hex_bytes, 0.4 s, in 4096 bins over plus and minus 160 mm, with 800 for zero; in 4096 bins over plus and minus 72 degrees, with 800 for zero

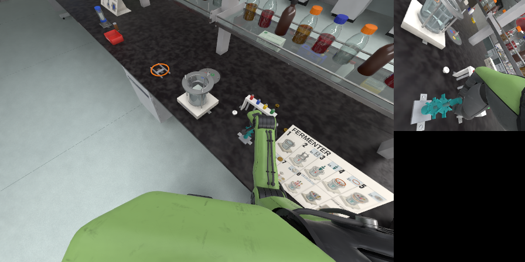R 305 682 415, 32 95 3, -11 0 99, 0, tips 15 36 124, 16 57 125, 7 44 67, -10 41 58. Base. Camera 1652, 0 87 49, 100 0 0

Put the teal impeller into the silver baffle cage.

76A7FF6458077F981DFFF80080080080080080080180F7D480080D7E7800800800
